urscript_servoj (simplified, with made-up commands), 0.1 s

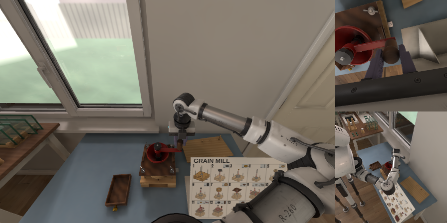R joints 61 101 -80 125 -75 91 55, 621 23 269, 0 0 -100, 18 -98 0, 30. Torso joints 679. Base. Camera 256 16 725, 79 15 -60, 18 -98 0
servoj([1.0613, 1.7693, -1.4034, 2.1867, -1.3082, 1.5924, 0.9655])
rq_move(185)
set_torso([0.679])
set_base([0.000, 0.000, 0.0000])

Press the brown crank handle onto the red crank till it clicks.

servoj([1.0615, 1.7636, -1.4143, 2.1912, -1.3197, 1.5855, 0.9677])
rq_move(254)
